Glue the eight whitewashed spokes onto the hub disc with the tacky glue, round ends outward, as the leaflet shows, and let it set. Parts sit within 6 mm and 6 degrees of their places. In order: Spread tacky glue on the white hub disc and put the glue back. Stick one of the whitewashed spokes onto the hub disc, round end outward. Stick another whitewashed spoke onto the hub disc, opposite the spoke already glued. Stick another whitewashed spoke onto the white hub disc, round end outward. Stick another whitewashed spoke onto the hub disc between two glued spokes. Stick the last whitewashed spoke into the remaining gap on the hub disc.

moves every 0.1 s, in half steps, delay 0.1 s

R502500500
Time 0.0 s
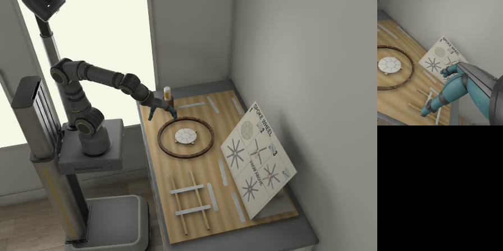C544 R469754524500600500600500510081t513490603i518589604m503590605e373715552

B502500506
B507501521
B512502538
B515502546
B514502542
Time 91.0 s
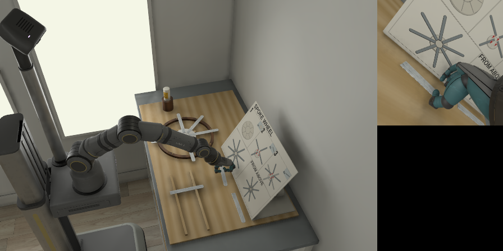C544 R534827512500600500599500512015t514520591i514558592m505536562e441741494

hold
R500500500
R500502500
R498514500
R498528498500502500500
R498534498
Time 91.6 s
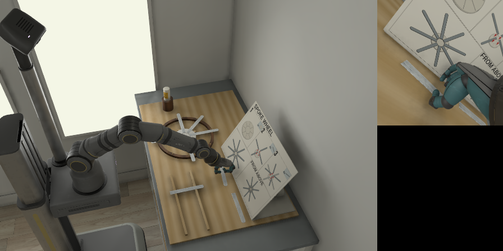C544 R534829512500600500599500512015t514520591i514558592m505536562e442742495

R500528498
R500516498
R500508498
hold
hold
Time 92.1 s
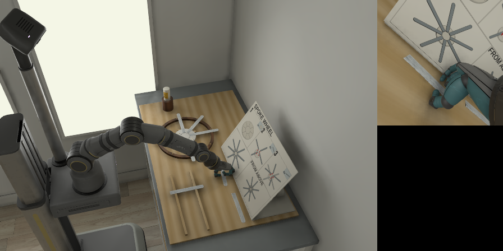C544 R534833512500600500599500511015t514520591i515558591m505536562e443744495

hold
Rt500503500i500498501
R500502500t500505500i500495501
Ri500495500
Ri500495500
Rt500502500i500495500
hold
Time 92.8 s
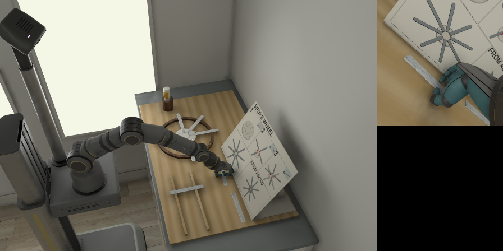C544 R534833512500600500599500511007t514525591i515552591m505536562e443744495

Rt500502500i500495501
Rt500501500i500497501
Rt500500499i500498499
Rt501503497i501497497m500500498
R498502500t501506497i501495497m500500497
R498488500
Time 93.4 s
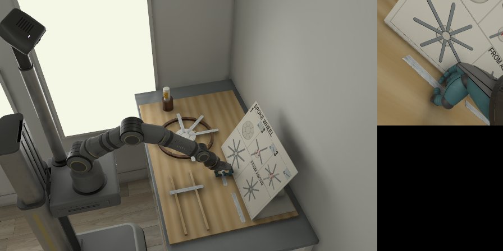C544 R534833512500600500599500511005t515525590i515550591m505536560e443744495

R500474502500498500500i501494498m500500497
R497456510500490500500t500507497m500500497
R492448523500478500500i501493497
R482448547500466500500
R475454566500458500500t501507497m500500497
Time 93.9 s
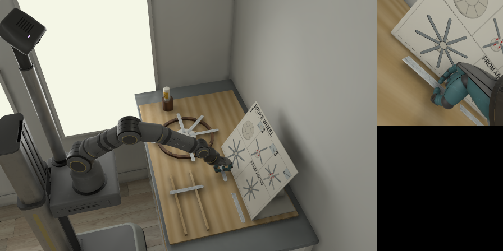C544 R532825515500600500598500522005t514525591i515550592m505536557e440740492

R470464580500456500500
R467474586500454500500
R467480588500454500500
R467486590502454500500m500501499
R467492590502456500500
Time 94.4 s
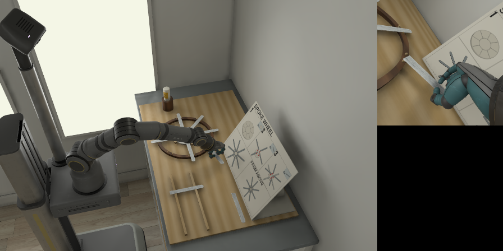C544 R525819534500600499584500554005t515525591i515550592m505536554e439739489

R467498592502456500500
R467504592500454500500
R467510588500454500500
R472520576500460500500
R477528558502466500500
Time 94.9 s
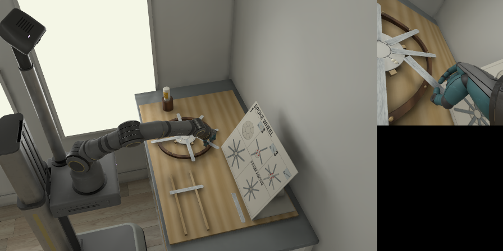C544 R518820554500600500561500579006t515525591i515550592m505537553e443745491

R487532533502478500500
R493530515
hold
R500508500
R500502498
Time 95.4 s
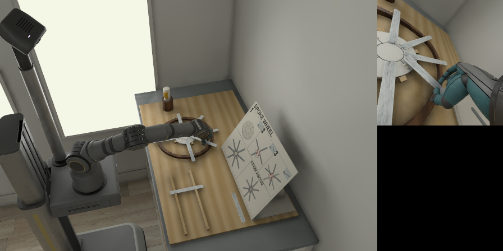C544 R516826559500600500553500585006t515525591i515550592m505537553e446749492

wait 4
R500498498
hold
hold
R502508496
R504520494
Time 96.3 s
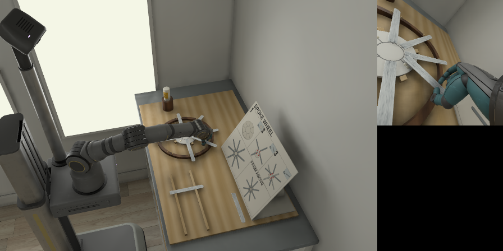C544 R516826558500600500553500585006t515525591i515550592m505537553e446749492

R504524494
R502520496
R496510500
R494504504
R494500504
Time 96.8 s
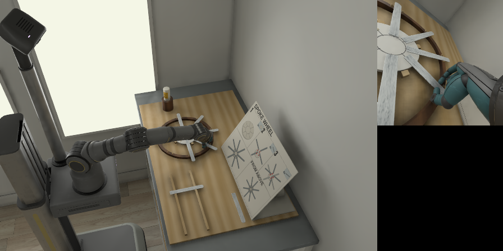C544 R516830558500600500553500585006t515525591i515550592m505537553e447751491

hold
hold
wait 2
R500494500
R498490500500498500500
R498490502500496500500
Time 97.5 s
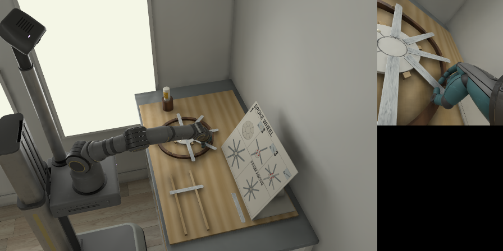C544 R516829558500600500553500585006t515525591i515550592m505537553e447751492

R496494502
R496500500500496500500
R498504500
R500506498
R500506500
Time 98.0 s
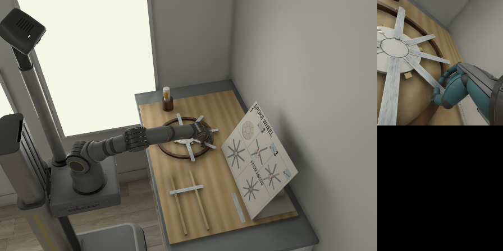C544 R515829558500600500551500586006t515525591i515550592m505537553e447751491

hold
hold
Rt500507498i502493496
hold
hold
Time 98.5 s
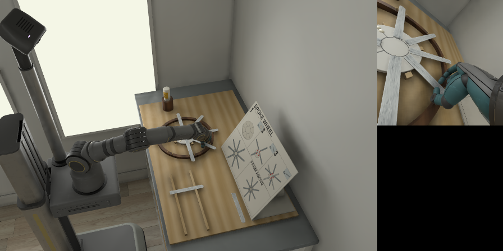C544 R515830558500600500551500586006t515525591i516549592m505537553e447751491

Rt500503498i500496498
Rt500500499i499500500
Rt500499500i499501500
R500500498t500498500i499502500
Rt500497500i500503500
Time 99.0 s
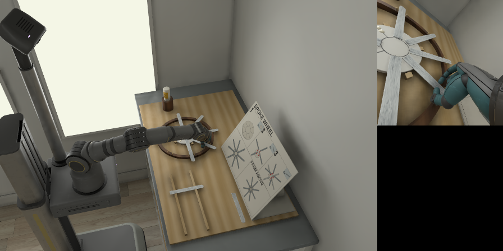C544 R515830558500600500551500586007t515524591i515550592m505537553e447751491

Rt499493501i499509500m500499504
Rt499496500m500500505
Rm500500505
Rt500501499m500500505
Rm500500504
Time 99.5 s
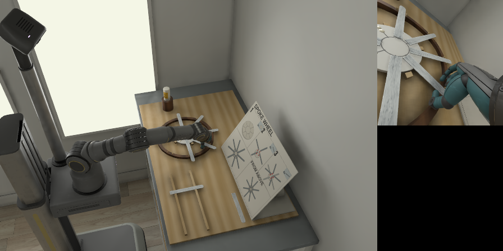C544 R515830558500600500551500586016t514519591i514559592m505537559e447751491

R500494500m500500503
R500484500m500500502
R497468490500496500500
R490450471500486500500
R480440442500476500500
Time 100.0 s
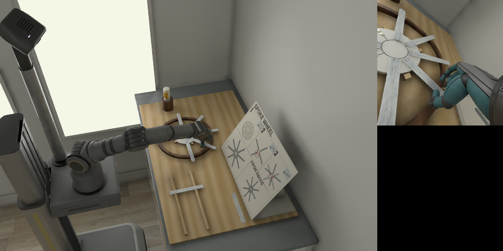C544 R514825557500600500549500587015t514520590i514559592m505537562e446749489

R471440413500468500500
R462452391500462502500e467492405
R460464376500460502500e464500401
R456476372500460502500
R456482370500460500500
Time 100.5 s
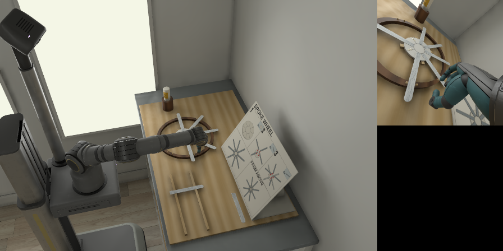C544 R507815534500600500524500597015t514520590i514559592m505537562e438747470

R454490370500460502500
R454498370500460502500
R454506370500460502500
R456514370500460502500
R459526380500462502500
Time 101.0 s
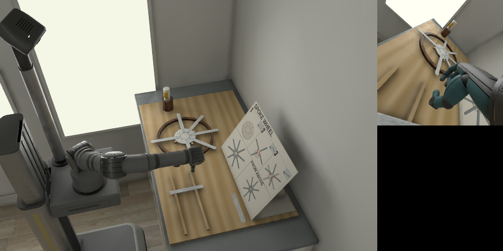C544 R497815506501600500493500600015t514520590i514559592m505537562e430749455

R468540401500466502500
R477546434500474502500
R489540465
R495528488
R498514498498500500500
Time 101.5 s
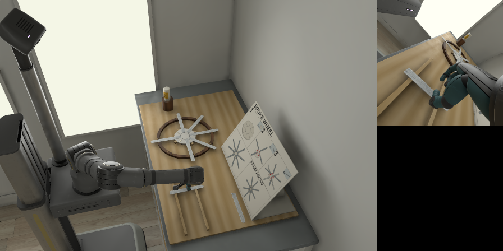C544 R492823492500600501476499597015t514520590i514559592m505537562e428755450

hold
hold
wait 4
R502500502
hold
hold
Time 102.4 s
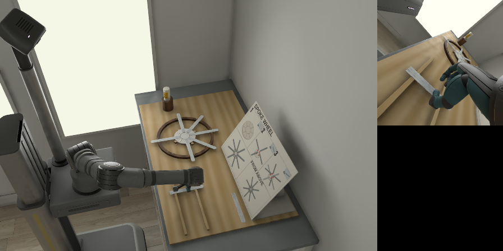C544 R492824492500600500477500597015t514520590i514559592m505537562e428755450

R500500500
hold
R500498500500502500500
R500488500500516502500
R500474500500534502500e473478490
R500462500500552504500
R500454500500564504500
